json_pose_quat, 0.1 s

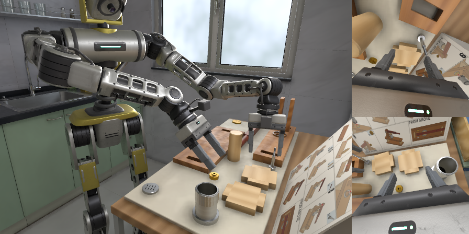R 566 121 119, 62 33 -71, 47 -88 1, 77. L 573 337 87, 19 -17 -97, 86 51 8, 77. Camera 963 -284 421, -79 53 -31, 56 83 1
{"right": {"position": [0.566, 0.121, 0.119], "rotation": [0.089, -0.897, -0.224, -0.370], "gripper": 0.077}, "left": {"position": [0.573, 0.337, 0.087], "rotation": [0.124, 0.496, 0.859, -0.025], "gripper": 0.077}}

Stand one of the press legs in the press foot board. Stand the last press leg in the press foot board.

{"right": {"position": [0.567, 0.123, 0.070], "rotation": [0.092, -0.895, -0.226, -0.373]}, "left": {"position": [0.572, 0.335, 0.061], "rotation": [0.095, 0.494, 0.863, -0.049]}}
